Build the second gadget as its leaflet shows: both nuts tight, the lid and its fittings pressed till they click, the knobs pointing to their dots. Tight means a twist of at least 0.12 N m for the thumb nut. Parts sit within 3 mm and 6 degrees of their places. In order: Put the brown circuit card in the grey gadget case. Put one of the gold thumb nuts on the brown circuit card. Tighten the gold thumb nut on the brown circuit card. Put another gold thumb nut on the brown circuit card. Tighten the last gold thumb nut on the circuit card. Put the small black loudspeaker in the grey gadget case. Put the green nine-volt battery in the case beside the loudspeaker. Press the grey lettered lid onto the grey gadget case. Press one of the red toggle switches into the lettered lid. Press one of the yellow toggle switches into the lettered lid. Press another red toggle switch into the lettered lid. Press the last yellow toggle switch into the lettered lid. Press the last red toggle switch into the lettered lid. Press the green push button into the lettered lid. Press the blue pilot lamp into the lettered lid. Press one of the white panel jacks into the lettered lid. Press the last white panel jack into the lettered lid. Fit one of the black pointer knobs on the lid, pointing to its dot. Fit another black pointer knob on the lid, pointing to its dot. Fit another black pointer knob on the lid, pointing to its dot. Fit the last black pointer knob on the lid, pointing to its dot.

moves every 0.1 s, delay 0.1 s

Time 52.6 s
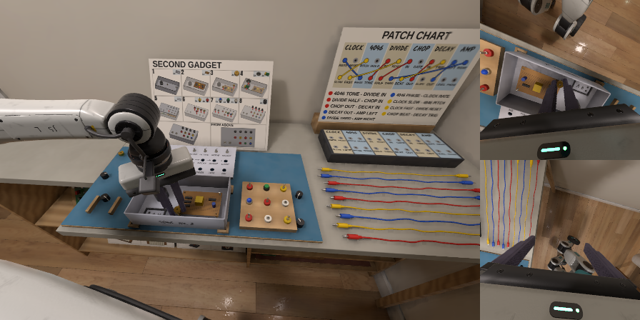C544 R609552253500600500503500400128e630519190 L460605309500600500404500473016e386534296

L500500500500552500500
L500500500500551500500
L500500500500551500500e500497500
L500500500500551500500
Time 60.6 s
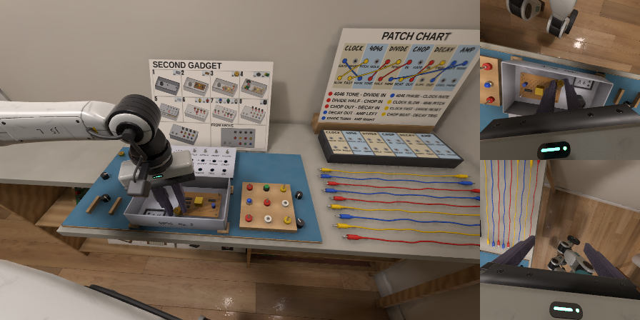C544 R609553253500600500503500400128e630519190 L460605309500600500404500472016e386535296

hold
hold
L500500500500512500500
L500500500500532500500e498498499
L500500500500546500500
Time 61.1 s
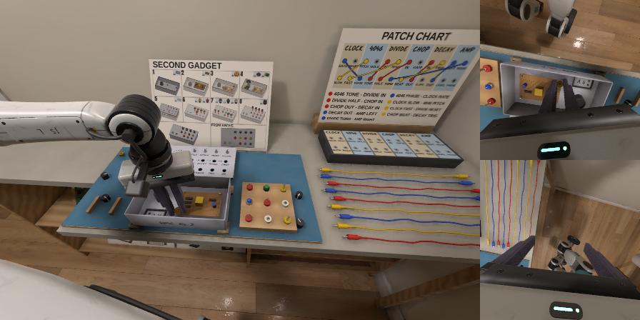C544 R609553253500600500503500400128e630519190 L460605309500600500401500486016e386534296

L500500500500550500500
L500500500500551500500
L499500500500551500500e500497499
L499500500500551500500
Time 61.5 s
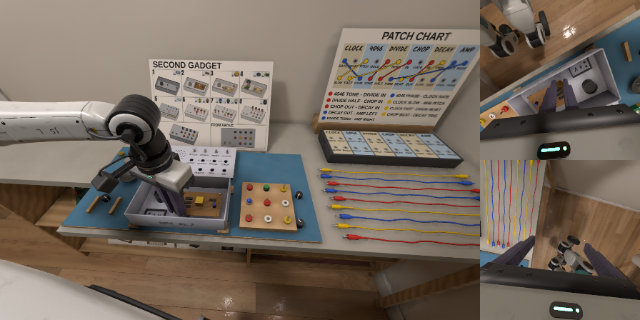C544 R609553253500600500503500400128e630520190 L460605309500600500419500558016e386534296

L500500500500551500500
L500500500500551500500
L500500500500551500500
L500500500500551500500e500499500
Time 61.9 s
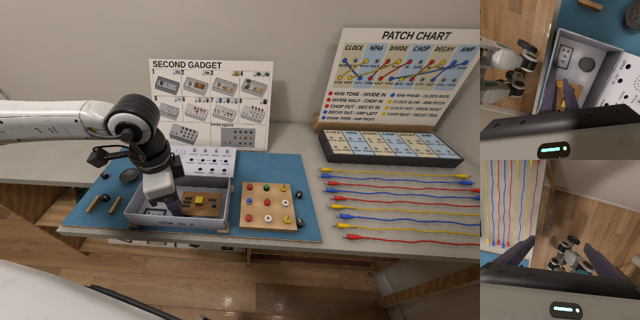C544 R609553253500600500503500400128e630519190 L460605309500600500483500599016e386534295

L500500500500551500500
L500500500500551500500
L500500500500551500500
L500500500500552500500e501497500
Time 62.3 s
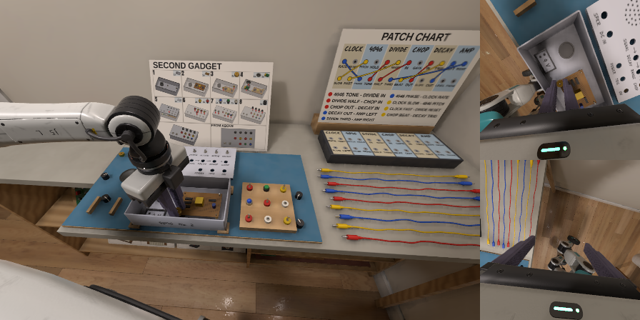C544 R609553253500600500503500400128e630520190 L460606309500600500556500583017e386535295

L500500500500552500500
L500500500500551500500
L500500500500551500500
L501500500500551500500
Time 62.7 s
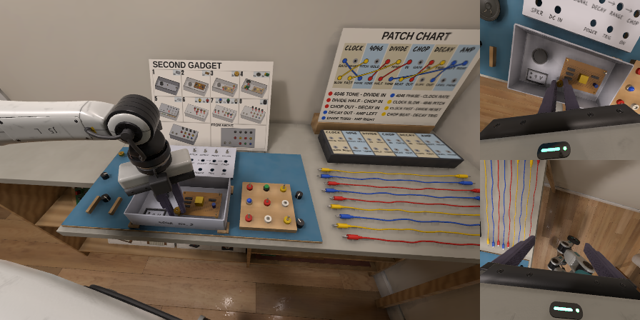C544 R609553253500600500503500400128e630519190 L460605309500600500598500519017e386534295

L501500500500551500500e501498501
L500500500501551500500
L500500500501551500500
L500500500500552500500
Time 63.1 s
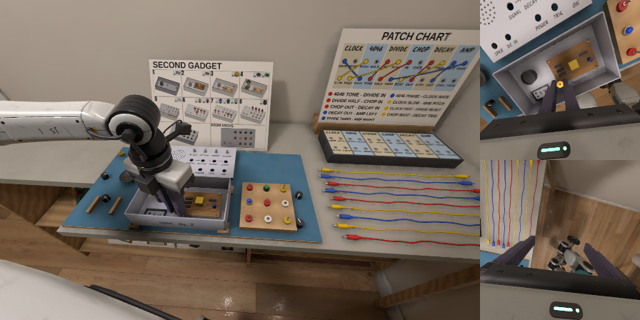C544 R609553253500600500503500400128e630520190 L460606309500600500583500445017e386534295

L500500500500552500500
L500500500500540500500e501497500
L500500500500519500500
hold
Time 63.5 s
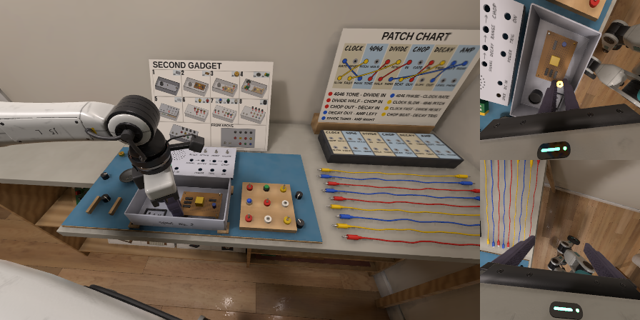C544 R609553253500600500503500400128e630520190 L460605309500600500536500407016e386534295

hold
L500500500500500500514
L500500500500500500505
hold
hold
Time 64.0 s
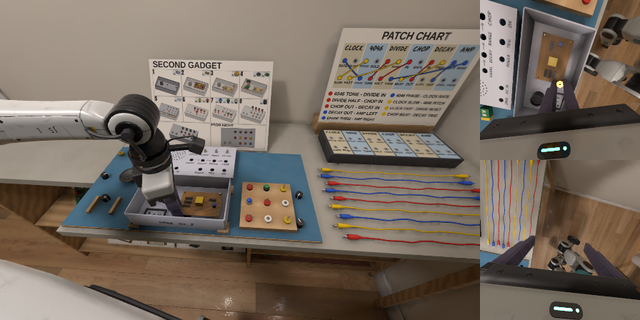C544 R609553253500600500503500400128e630519190 L460605309500600500532500405021e386534295

L500499500
L500495500
L499489501500499500500
L495478504500494500500
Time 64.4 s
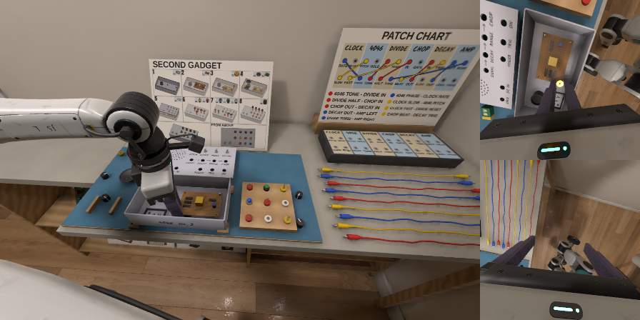C544 R609553253500600500503500400128e630519190 L460603309500600500533500406021e386533295

L489469510500487500500
L478475520500474500500
L469487529500461500500
L464496533500456500500
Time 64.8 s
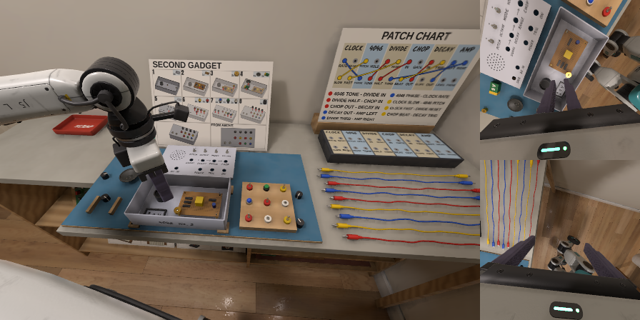C544 R609553253500600500503500400128e630519190 L451593318501600500566500425021e381531290

L463499533500456501500
L464500533500456501500
L464500532500456501500
L464500532500456500500e497497494
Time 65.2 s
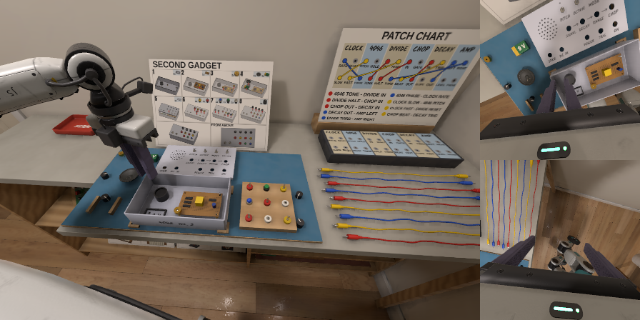C544 R609553253500600500503500400128e630519190 L435593332500600499599500483021e377533285

L464500533501456500500
L463500533501456501500
L463501533500456501500
L464500533500456501500
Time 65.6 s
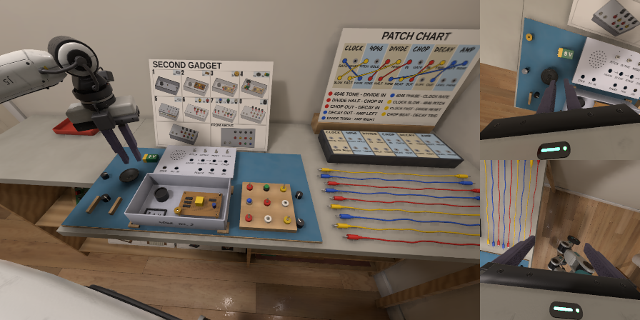C544 R609553253500600500503500400128e630519190 L420593345500600499591500542021e376532284

L465500533501456501500
L465500533501456501500
L465501533501457501500
L469508530501461501500
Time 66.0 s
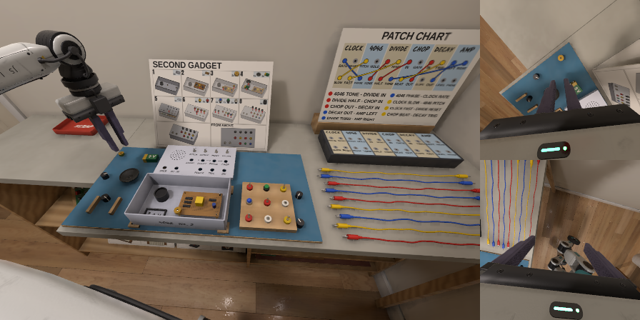C544 R609553253500600500503500400128e630519190 L404593359500600499544501590021e379532288

L474516524501468500500
L485523514501482500500
L496526505501494501500e501504500
L501520501e499502498
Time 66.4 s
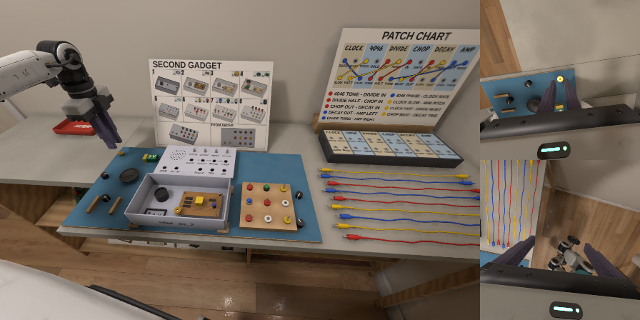C544 R609553253500600500503500400128e630519190 L395602367500600499506501600021e384534293

L501509501
hold
L501501500
hold
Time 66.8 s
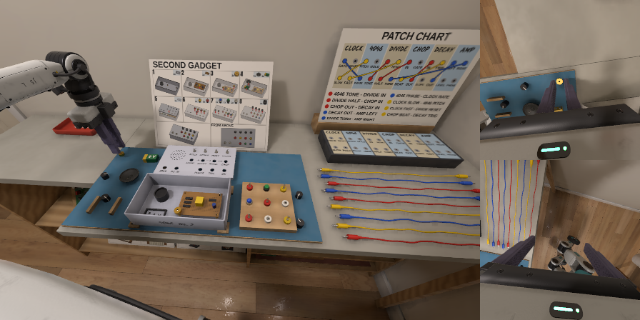C544 R609553253500600500503500400128e630520190 L395604367500600500506500600021e384534293

hold
hold
L500500500500500500506
hold
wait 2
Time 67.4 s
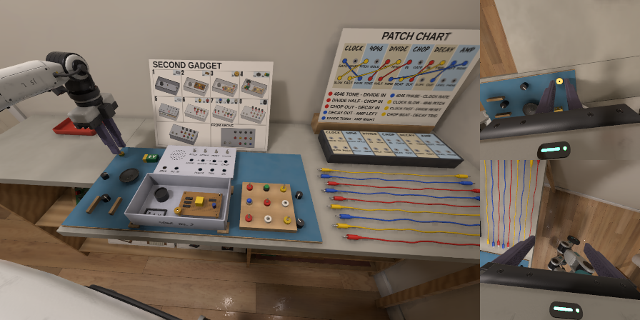C544 R609553253500600500503500400128e630519190 L395604367500600500506500600027e384534293

L500504500
L499510499
L499513499
L500511499
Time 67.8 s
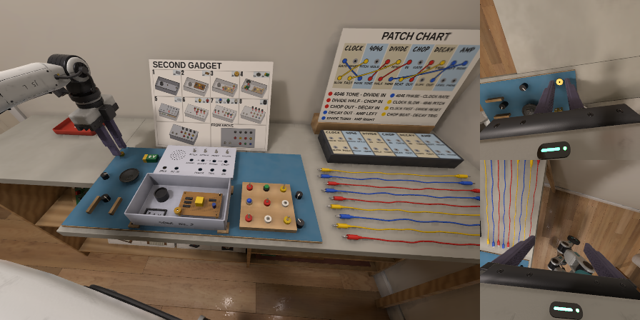C544 R609553253500600500503500400128e630519190 L395607367500600500506500600027e384535293

L500506500
hold
L500501500
hold
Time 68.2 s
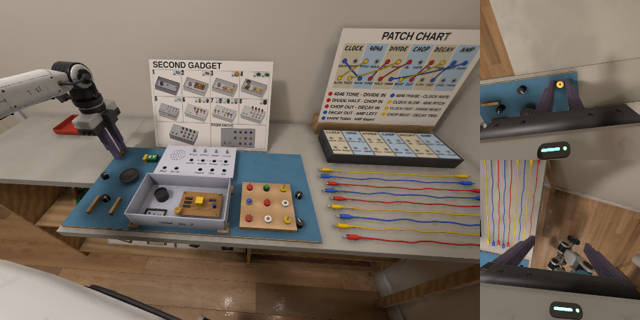C544 R609553253500600500503500400128e630519190 L395610367500600500506500600027e384536293

L500500500
L500499500500501500473
hold
hold
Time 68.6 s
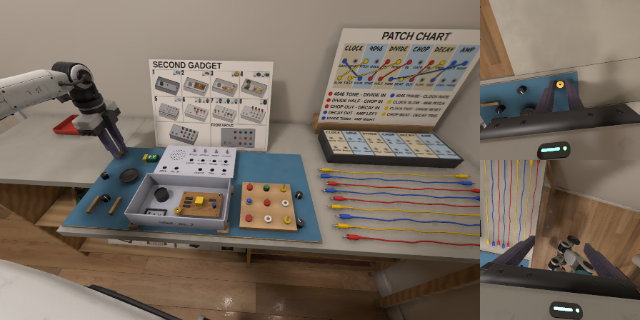C544 R609553253500600500503500400128e630519190 L395610367500600500507500600027e384536293

hold
hold
hold
L500498500
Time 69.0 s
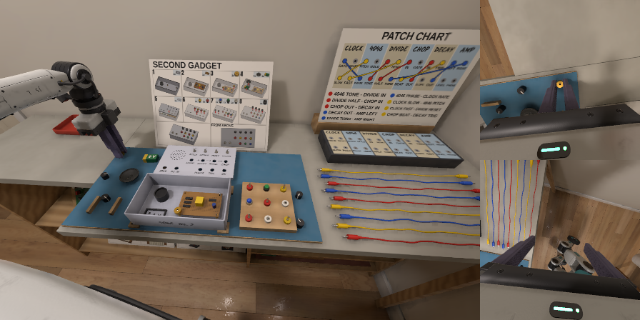C544 R609553253500600500503500400128e630520190 L395610367500600500507500600016e384536293

L500493500
L502483499500498500500
L504471498500496500500
L513465494500489500500
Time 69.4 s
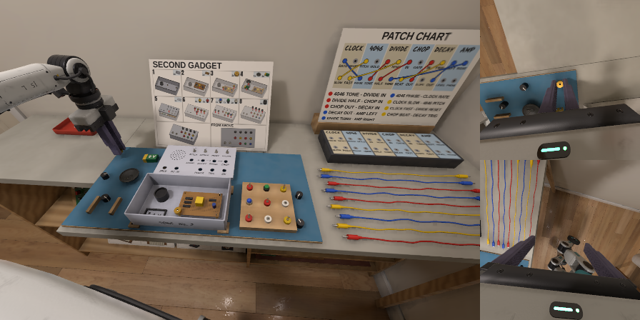C544 R609553253500600500503500400128e630519190 L396602367500600500504500600016e383534292

L526468487500478500500
L535479482500469500500
L541490479499464499500
L544497478499462499500
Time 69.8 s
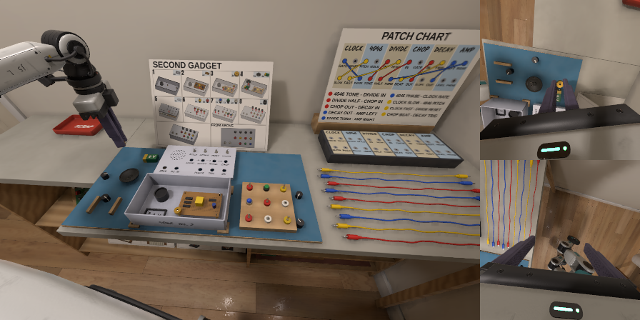C544 R609553253500600500503500400128e630519190 L410592360500600501462499593016e381532290

L545500478499461499500e502496502
L545500478499461499500
L545500478500461499500
L545501478500460499500
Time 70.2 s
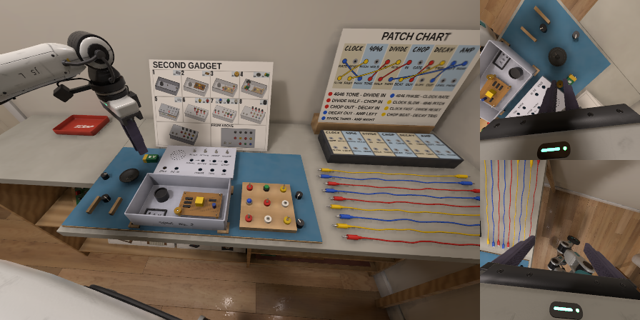C544 R609553253500600500503500400128e630520190 L430592350499600501417499556016e383531292

L544501478499460499500
L544500478499461499500
L545500478500461500500e515493514
L545500477500460500500
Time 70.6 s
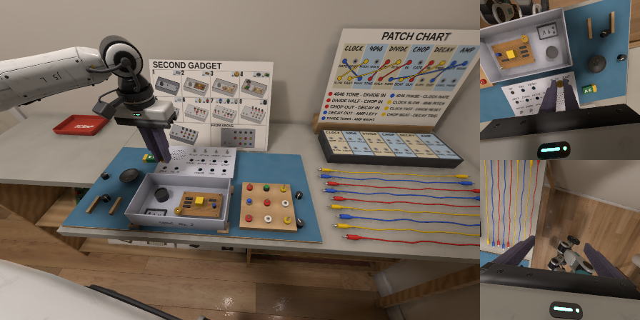C544 R609553253500600500503500400128e630519190 L450592340499600501400499499016e388529297

L544499478499460499500
L544500478499461499500
L544501478500461500500
L544501478500461500500
